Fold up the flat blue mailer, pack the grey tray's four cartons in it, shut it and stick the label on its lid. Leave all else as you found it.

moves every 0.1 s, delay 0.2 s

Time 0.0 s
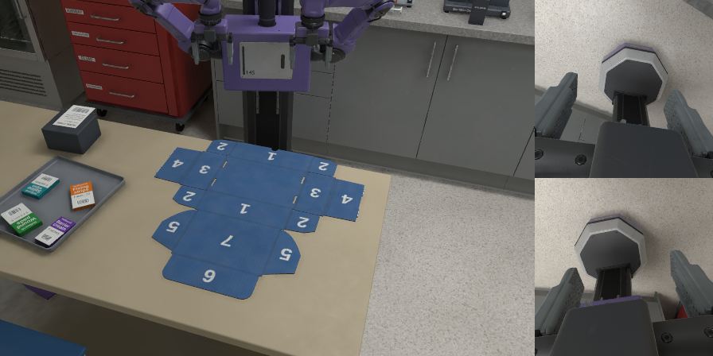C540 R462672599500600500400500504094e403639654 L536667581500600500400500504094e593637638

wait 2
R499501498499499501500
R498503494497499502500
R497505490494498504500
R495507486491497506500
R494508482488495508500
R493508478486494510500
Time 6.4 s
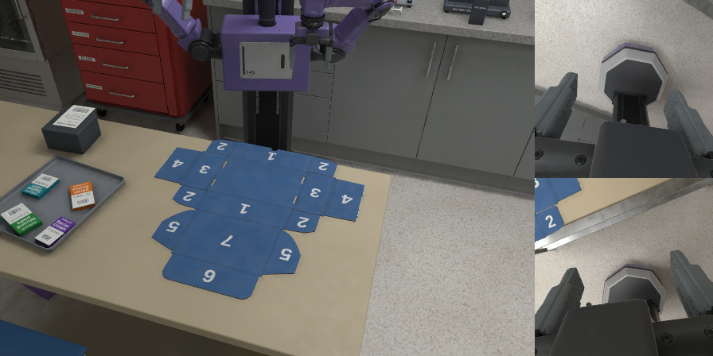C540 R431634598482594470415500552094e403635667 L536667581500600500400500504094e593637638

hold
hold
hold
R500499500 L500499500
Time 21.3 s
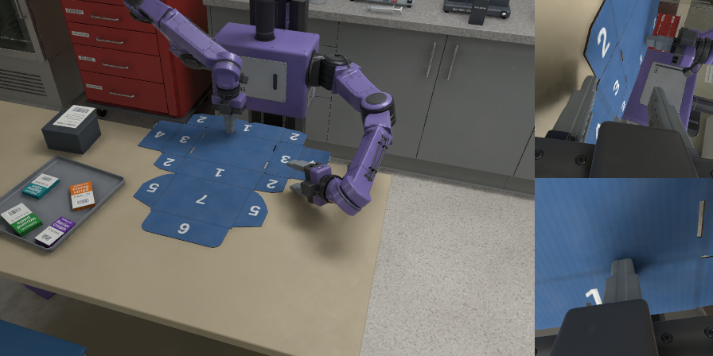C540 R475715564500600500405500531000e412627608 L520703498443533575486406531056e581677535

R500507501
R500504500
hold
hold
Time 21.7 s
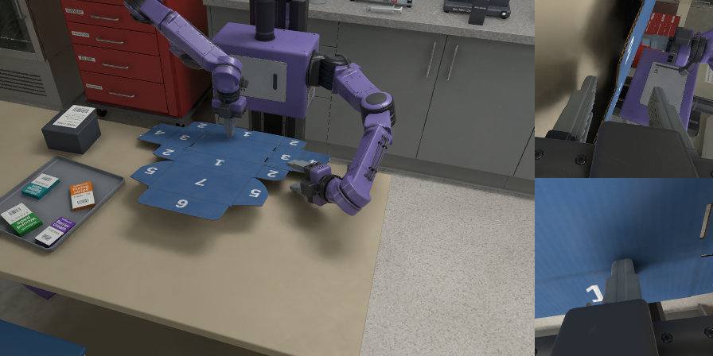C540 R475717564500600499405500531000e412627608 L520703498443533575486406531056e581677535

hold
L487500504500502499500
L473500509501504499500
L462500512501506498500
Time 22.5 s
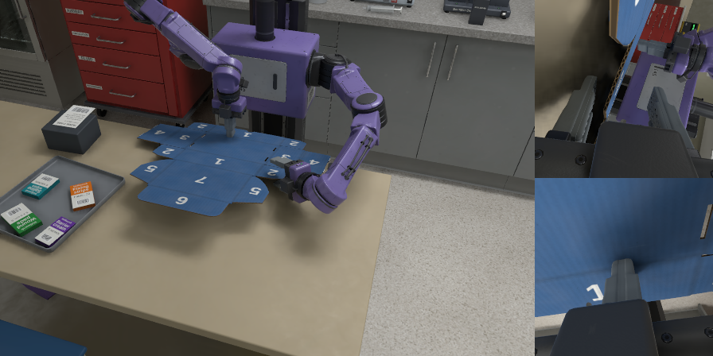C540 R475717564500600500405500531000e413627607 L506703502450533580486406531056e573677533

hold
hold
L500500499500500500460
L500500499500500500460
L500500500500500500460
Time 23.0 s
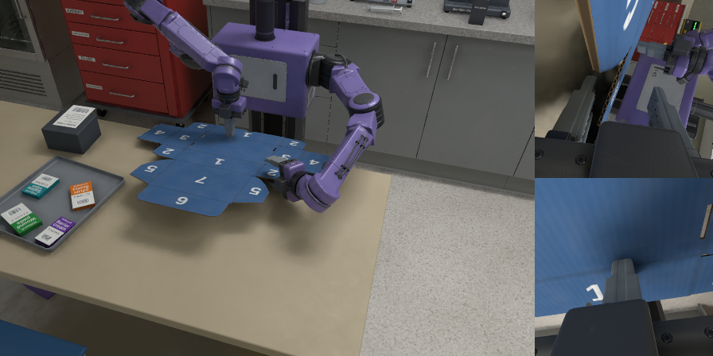C540 R475717564500600500405500531000e412627607 L506703503450534580486406531056e572676533

L500500500500500500482
hold
hold
hold
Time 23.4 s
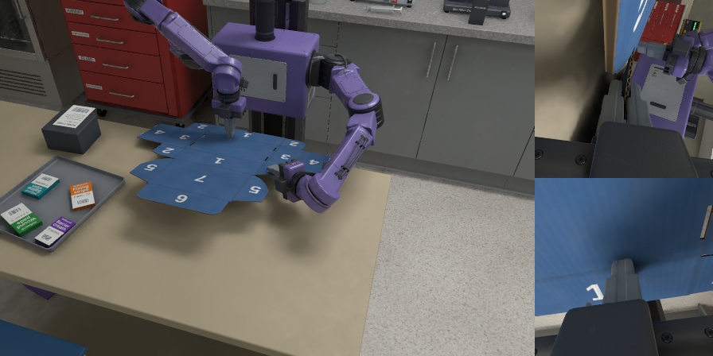C540 R475717564500600500405500531000e412627607 L506703502450534580486406531007e572676533

hold
R492477496499496496500 L500505500494500503500
R484458490498491492510e466508522 L500509500487501506500e515500503
R470455484495483484506e443525527 L500512501482502509500
R460472481494477479508e433544525 L500511501482503511500
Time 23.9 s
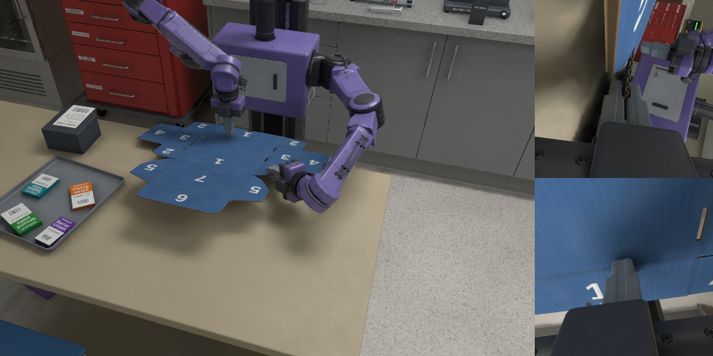C540 R472708561506600498403506524010e407628611 L506705502449538577491408539007e574676533

R453486479493474476500e432558525 L500510501482504512500
R451492478492473475506 L500506500483505512500
R451493479491473475500 L501501501482505512500
R451492480491472475507 L502498501482506512500
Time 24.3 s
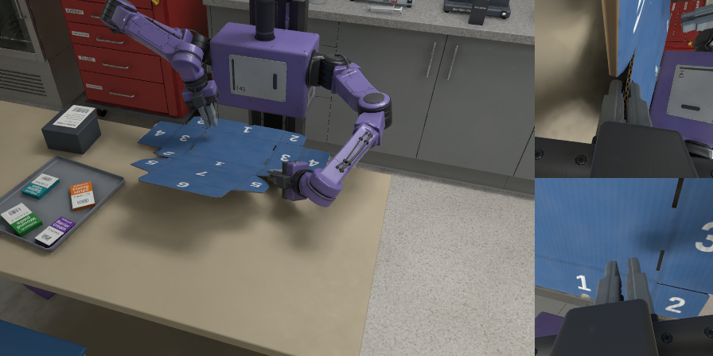C540 R458702555533594496406533496016e384646620 L506707503446544572504416554007e580677535

R451491481491472475500 L502498501482506512500
R451490481492472475507 L501498501483506511500
R451490481492472475500 L501499500488504508500
R451491480491472475507
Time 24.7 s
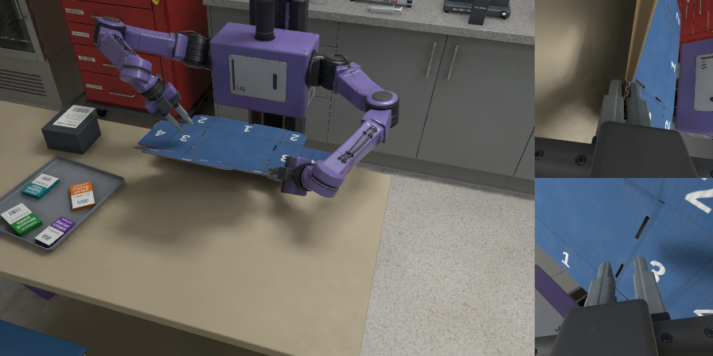C540 R440699548562579503428558461030e376661625 L507706503444549566520431569007e585677536

R452492474492473475500 L500501499497501501500
R457495466492475477507
R474503453494482484500
R493511443496490491500
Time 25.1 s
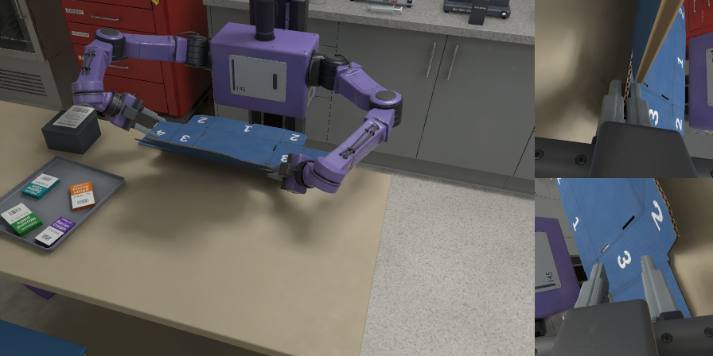C540 R422695540580557520466569437044e379667612 L507706504443551565524435572007e586677537

R505512454
R507507474500499500500
hold
hold
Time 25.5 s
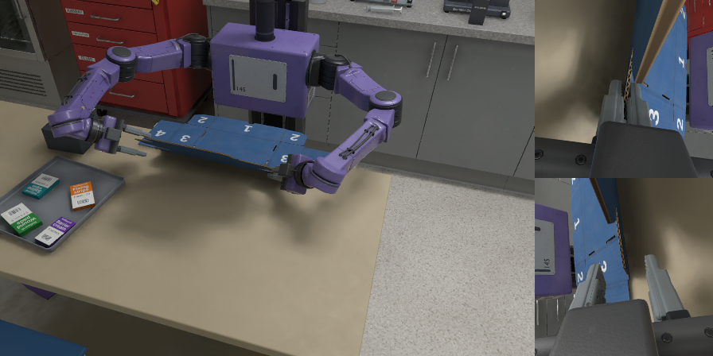C540 R420699523582551525478569431044e392671592 L507707503443550565524435572007e586677537

hold
hold
hold
R512507505e491503508
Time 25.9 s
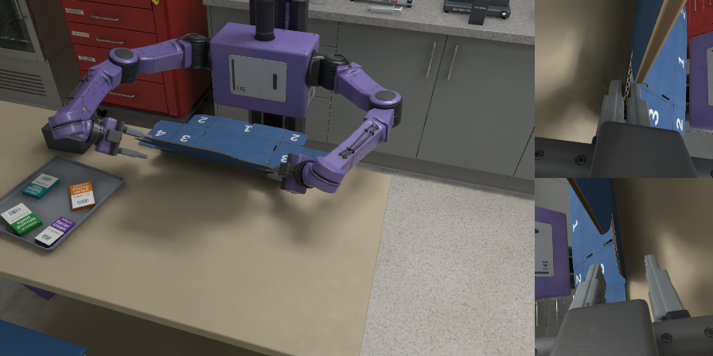C540 R420699523582552525477569432044e392671592 L507706503443551565524435572007e586677537

R525513511
R534518515499501500500
R534517515498501501500
R523512510
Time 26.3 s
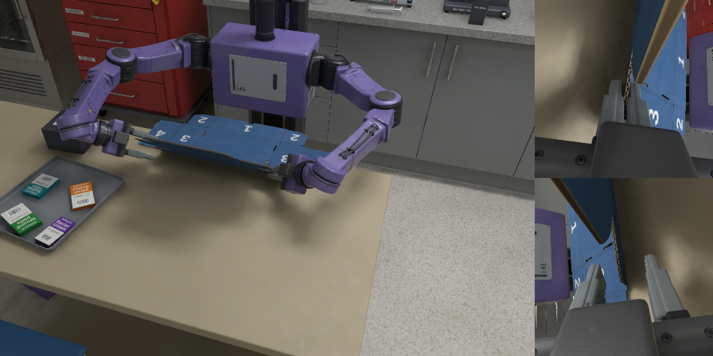C540 R427703526582552525477569432044e388672596 L507706503443551565524435572007e586677537

hold
hold
R501500500
R501500500500500500460
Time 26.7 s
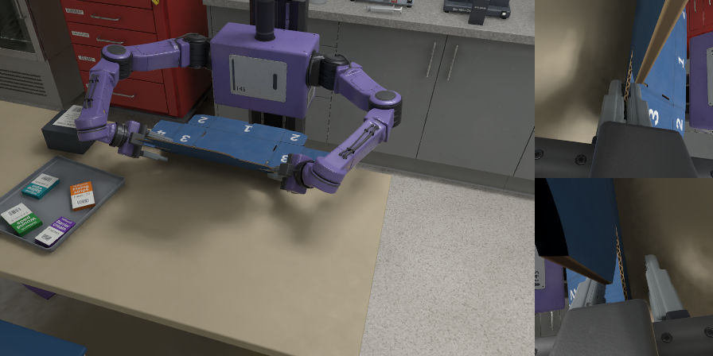C540 R433706529581553524476568431044e385672599 L507706503443551565524435572007e586677537

R501500500500500500460
R500500500500500500467
hold
hold
hold
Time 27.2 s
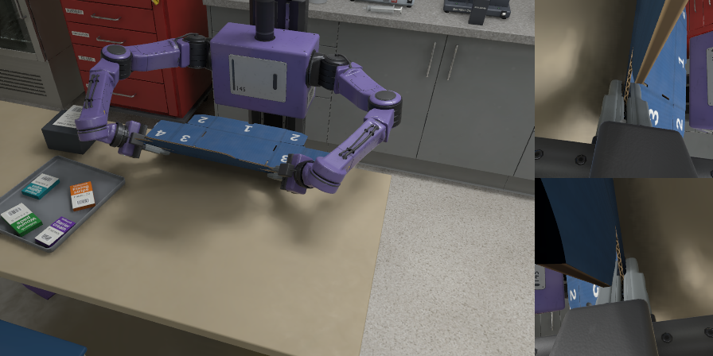C540 R433706529582553524476568431007e385672599 L507706503443551565524435572007e586677537

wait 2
R501499502488500504500 L502499504487500503500
R502498504476499508500 L504498508475501507500
R503495507467499511500e477495539 L505496511466501509500e543499522
R504494509465499511500 L505495512465501509500e542501525
R503496510465500511500 L504497511465501509500e540503527
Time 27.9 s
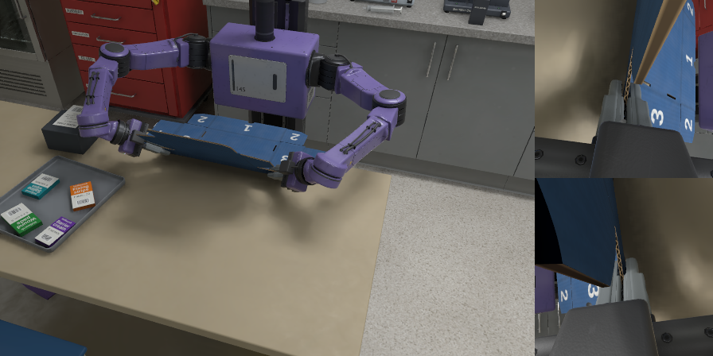C540 R434705530577563512472549417007e381670607 L508706505439560552528455585007e595676541

R503498510466500511500 L504499510466501509500e538504529
R504500512466500511500 L504501511466501509500e537508531
R504501512466500511500 L504502511466500508500
R504504511466500511500 L504505510466500508500
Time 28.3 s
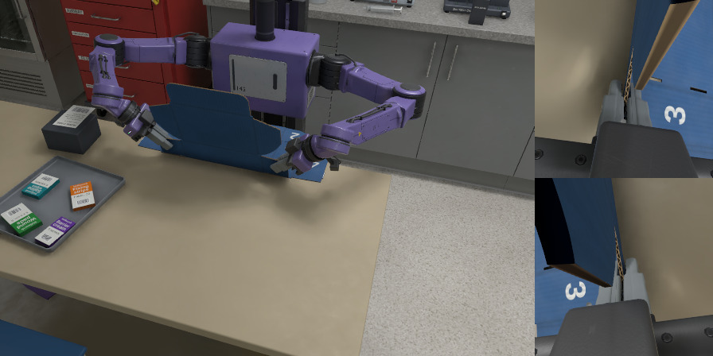C540 R435704534567572482468505405007e373671624 L509704510431569524531497595007e609677551

R503506511466500511500 L503506509466500509500
R503508510466500511500 L503508509466500509500
R503509510466499511500 L503509508466499509500
R502511509467499511500 L503511507467499509500
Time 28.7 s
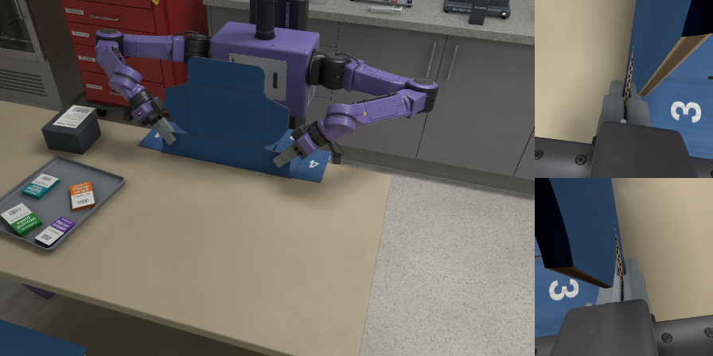C540 R436704538558568454470465411007e370676641 L510704513424565499529536589007e620680564

R502510508469500510500 L502510507469499508500
R502508506479500507500 L502508505479499505500
R501504502492500503500 L501504501492499502500
R499501496510500497500 L499501496510499496500
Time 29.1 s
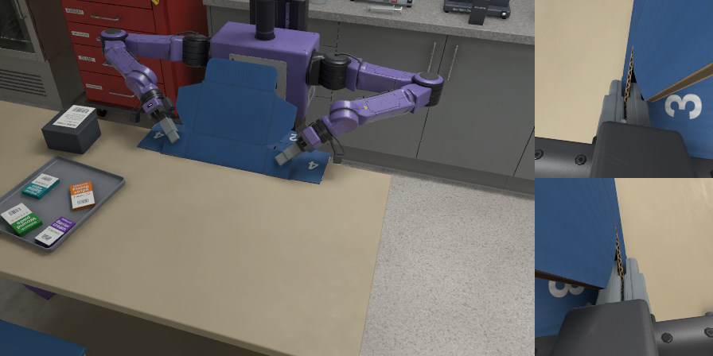C540 R437707542549549428478427435007e371681655 L511707517417549472521573565006e627683577

R497498491525500492500 L498498491525500491500
R496496488534500489500e497486458 L497496488534500489500
R496496487537500488500 L496496487537499488500
R496496487537500488500 L496496487536499488500
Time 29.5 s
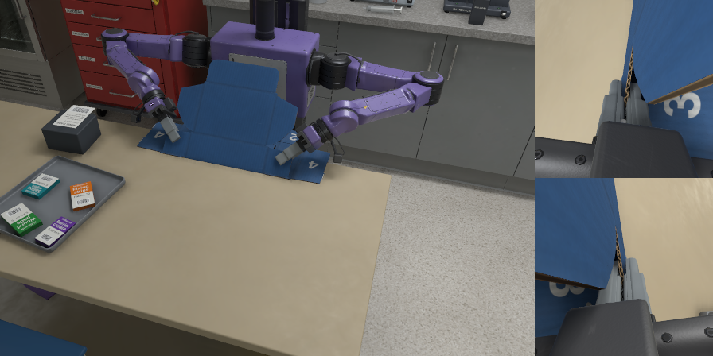C540 R437705540553560440474444421007e370678648 L511706515421560484527556579006e624681570

R495498487537500488500 L496497487536500487500
R495500486537500489500 L496499487537500487500
R496501487534503489500 L496501488535499488500
R499502495524518493500 L498502493524491492500
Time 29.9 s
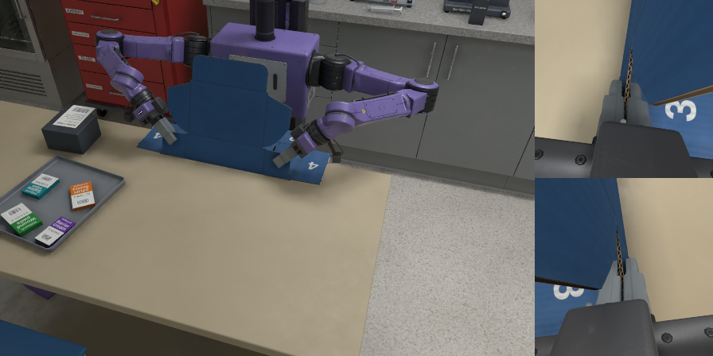C540 R436703536562570466469482407006e372672630 L510704512430571510531518593007e613678555

R504503504513535498500e497497518 L500502500512483495500
R508503512505546504500e493498537 L501502507503478497500e516503515
R511502514503550505500e496495532 L501502509500476497500
R513503509503549505500e501487515 L500502507500477497500
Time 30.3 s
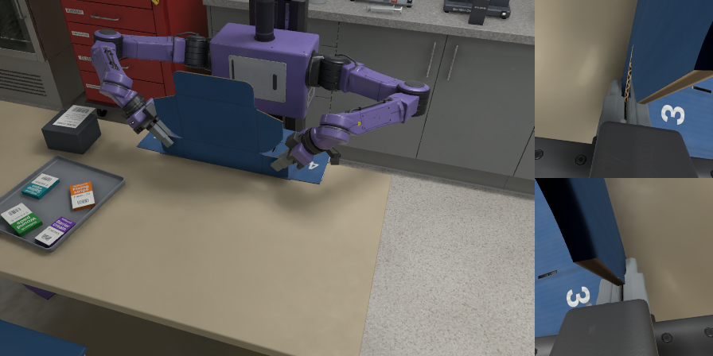C540 R436703536557574464439509422006e372670632 L509704510433572518516490598006e610676552

R514503506503549504500 L499502506500477497500
R514503504502548504500 L499502507500478497500
R515503502502548504500 L498502506500478497500
R515503499502548505500 L497502506501477497500
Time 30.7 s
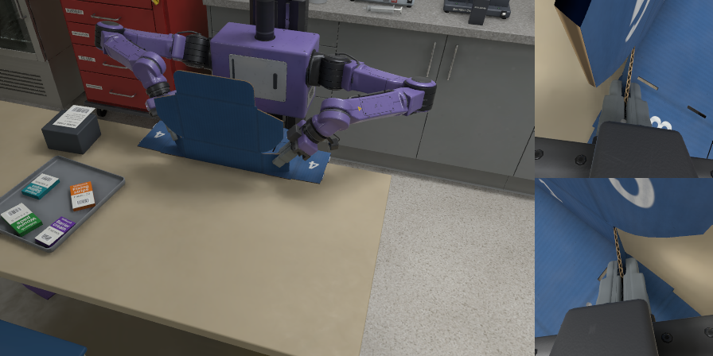C540 R441702539522577440404506472006e373663635 L509704513433574497487492599006e616677559

R515503497503549505500e554432446 L497502506501477497500
R514503494502550505500e570433445 L497502506501477497500
R514503492502550505500e583441450 L496502506500477497500
R512503490501551505500e592452456 L495502506500477497500
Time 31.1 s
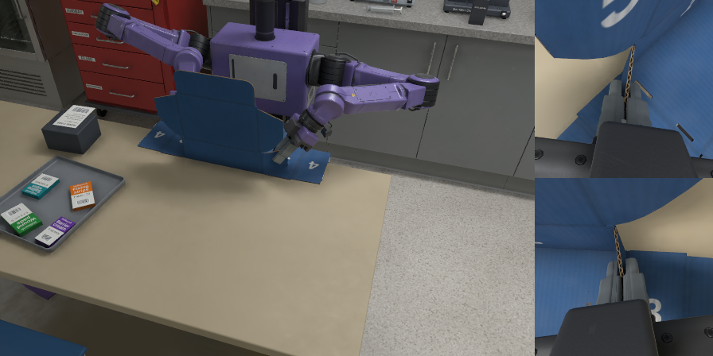C540 R445702539485579441403501525006e390639617 L509703515438576481462493592006e618676561

R511504488501551506500e594467462 L495502505501477497500
R509504487501551506500e591483466 L494502505501477497500
R508504486501548505500e583497469 L494502505501477497500
R503503492500524503500e541501485 L491502505501472496500
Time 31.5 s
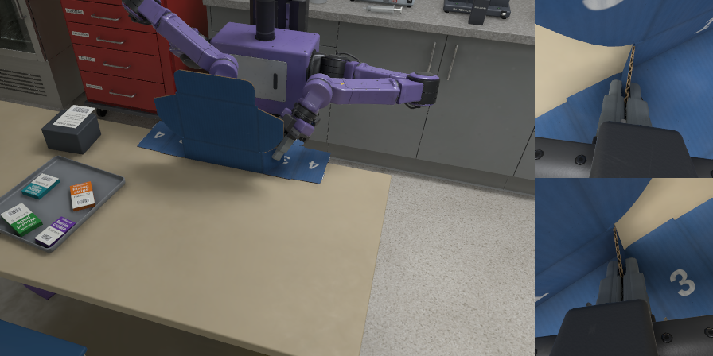C540 R451703536445578469444493582006e423625603 L507703518450577461434495575007e615673559

R498503501499492500500e489500504 L489502506501465496500
R493502508499467497500 L486502505500459495500
R491502511499458496500e429507525 L484502505500457495500
R490502509500457495500e421518527 L484502502499457495500
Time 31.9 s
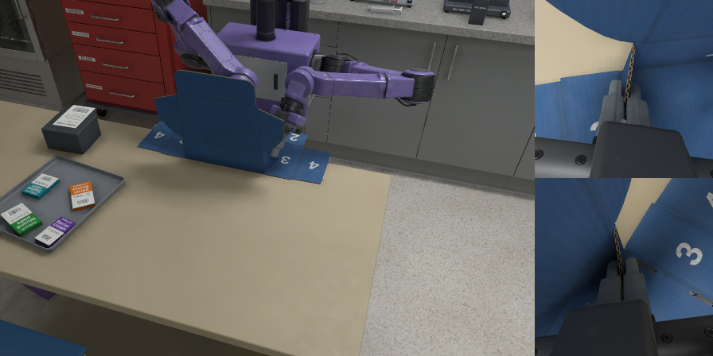C540 R452703534440576475454493589006e426625602 L505703520468578447412497548007e603662550

R490502508500457495500e417531530 L486502500499457495500
R489502506500457495500e418543534 L486502499499457494500
R487502505500457495500e422554539 L486502498499457494500
R486503503500457495500 L486503496498457494500e418461523
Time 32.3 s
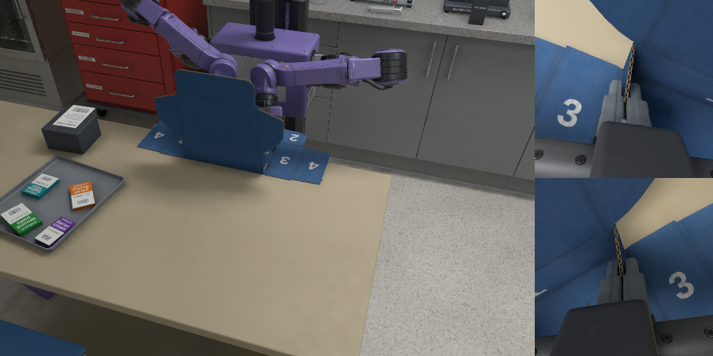C540 R448702538465578448415497553006e398634613 L500703521505579438400503496006e576642546

R486503502500457495500 L487503495498459495500e420465533
R490502500500469496500 L494502497498481498500e455470533
R494502499501484498500 L503501501500511501500e507483517
R499501498503496499500 L512501504501534503500
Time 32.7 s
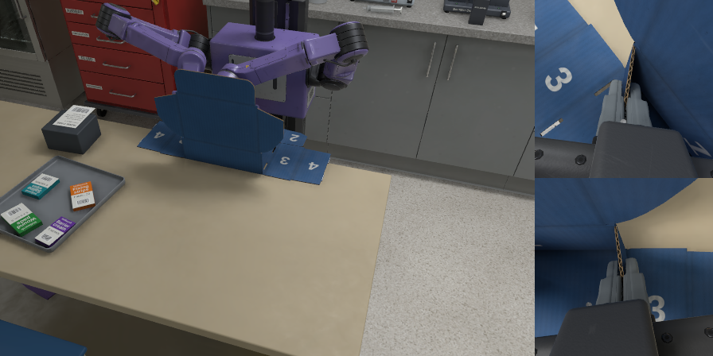C540 R443703540505578438400504497006e377655628 L495704519540576450417508446007e550630556

R502501497 L516501504502542504500e573515487
R501501497503501499500 L515501502502543504500e582531483
R499501499503500499500 L513501501502543504500e585544486
R499501499503500499500 L513502499502543504500e585555493
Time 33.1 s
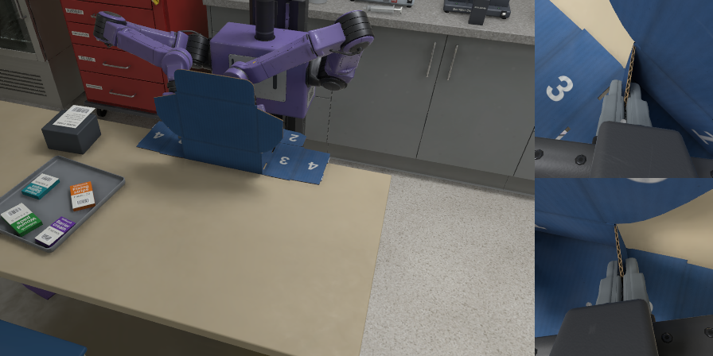C540 R443703539508579440400505494006e377656629 L499703521510578438401504489006e572632554

R500500499503500500500 L514502497503543504500e580563502
R501500498503501500500 L513502494506542503500
R500500498503500499500 L512501490510540502500
R499499496509500497500 L508500488516529500500
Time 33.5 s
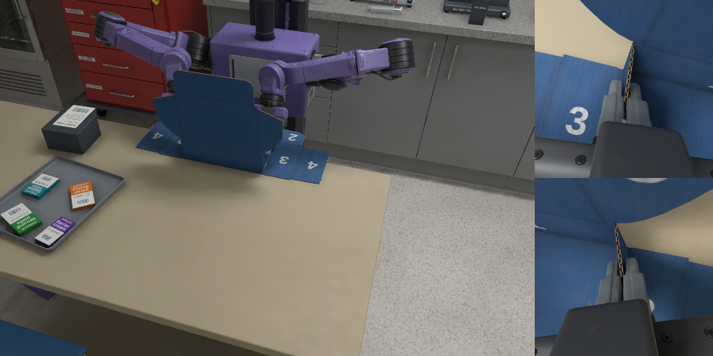C540 R442703539508581442400506494006e377655628 L503703521477579443407500536006e602653553

R497497492517500495524 L502497487522515497523
R494485495519501494500 L502485491522504495500
R491469500515501494517 L506470496517500495527
R491456508511500495500 L512456501512500497500e494486502
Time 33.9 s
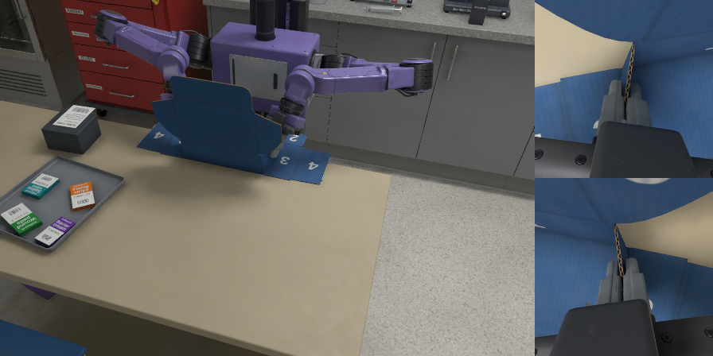C540 R442701537513589457401512495030e379652624 L506702516464589473423488563006e606658554

R492453512510500496500 L514451504510500497500
R494466509508500498500e505491500 L510465503508500498500
R496483502 L505483500
L501497499
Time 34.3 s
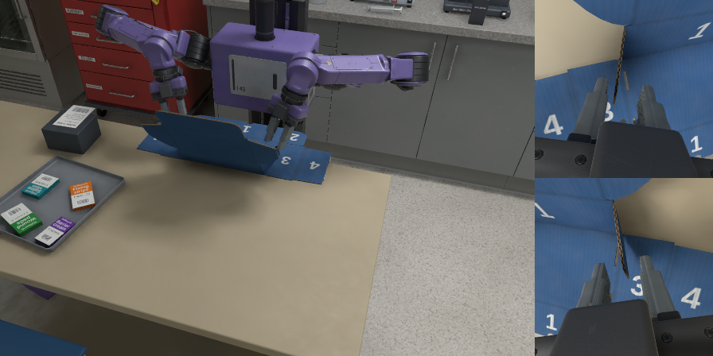C540 R439687540517593468402517497034e382648625 L510687517467593485423483561034e604653555

hold
hold
hold
hold
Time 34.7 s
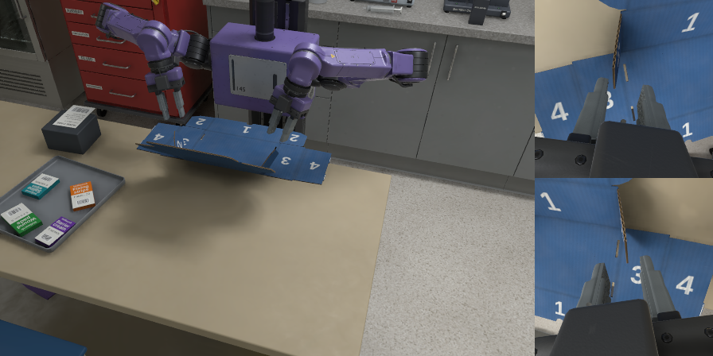C540 R438685540517594470402518498034e382648625 L510685517468594487423482561034e604652555

hold
hold
B497500500
B487500500
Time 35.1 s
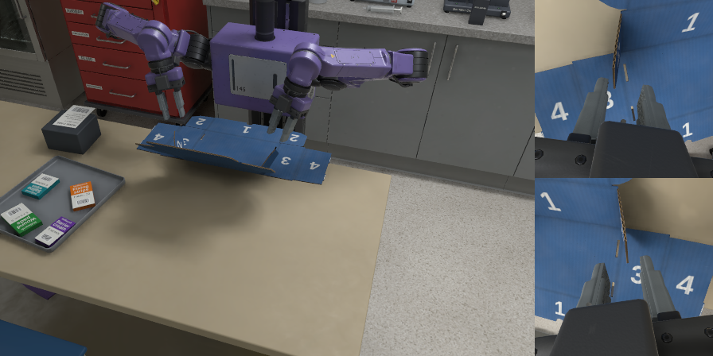C540 R438685540517594470402518498034e382648625 L510685517468594487423482561034e604652555

B472500500
B457500501
B447500501
B444500501
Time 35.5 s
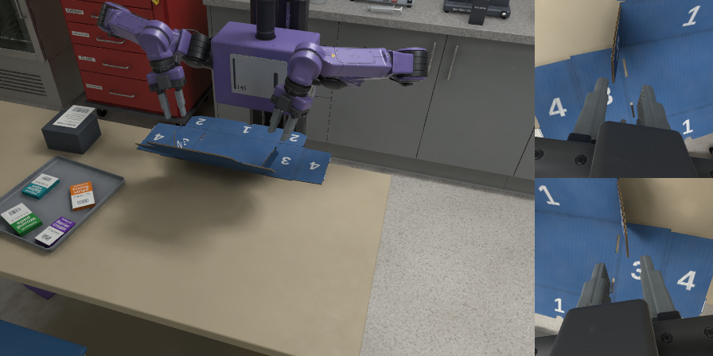C540 R440685546518594470402518498034e385648634 L512686523468594487423482561034e607652564

B449500501
B460500501
B475500500
hold
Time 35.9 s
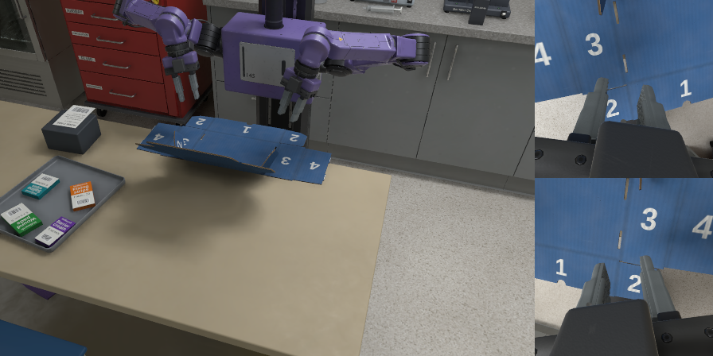C540 R448684568517594470402517498034e391648654 L520685545468594486423482561034e613652584

R499502497
hold
hold
hold
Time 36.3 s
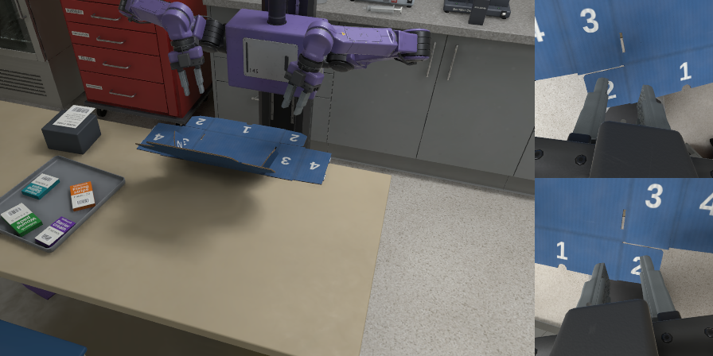C540 R449685571517594470402518498034e392648656 L521685548468594487423482561034e614653587

hold
hold
hold
hold
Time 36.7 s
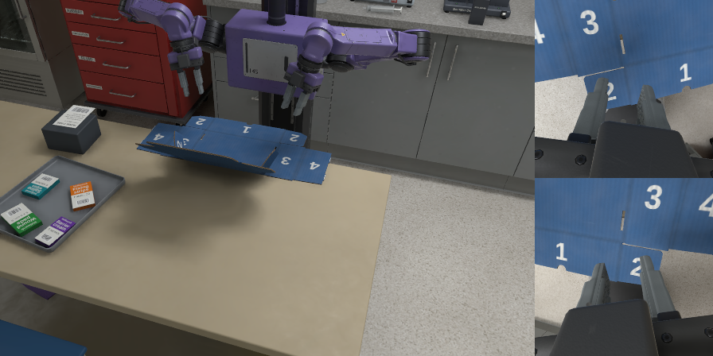C540 R449685572517594470402518498034e392648656 L521685548468594487423482561034e614652587

hold
R496504509498503487500 L509504505505496512500
R492508517495507474500 L518508510511493524500
R488511524493509465500 L525510514515490533500
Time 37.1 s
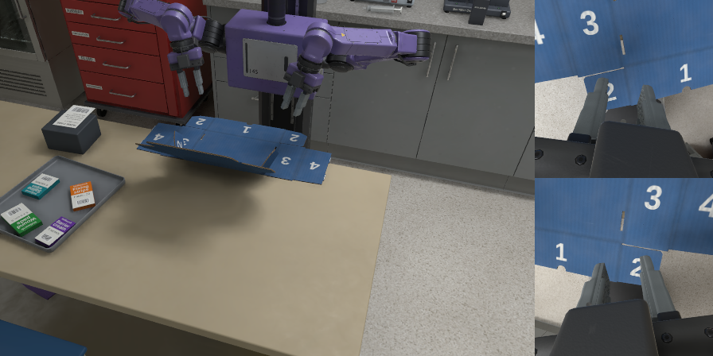C540 R449685572518594470402518498034e391649658 L521685548467594487423482561034e616654587

R488509525493509464500 L525508515515490534500
R487509524493509464500 L525509514515489534500
R488511522494509463500 L524510512515490533500
R489513520494509463500 L522513512516490533500
